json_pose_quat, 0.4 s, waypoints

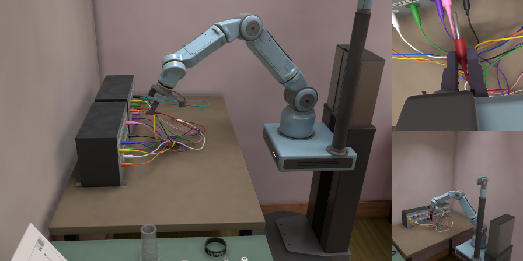R 691 168 168, 44 0 -90, 0 -100 0, 12. Base. Camera 612 1573 748, -6 -90 -43, -100 6 1
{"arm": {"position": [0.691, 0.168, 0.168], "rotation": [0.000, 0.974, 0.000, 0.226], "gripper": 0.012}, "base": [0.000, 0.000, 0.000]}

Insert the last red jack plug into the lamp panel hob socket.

{"arm": {"position": [0.713, 0.278, 0.159], "rotation": [0.000, 0.973, -0.001, 0.231], "gripper": 0.000}}
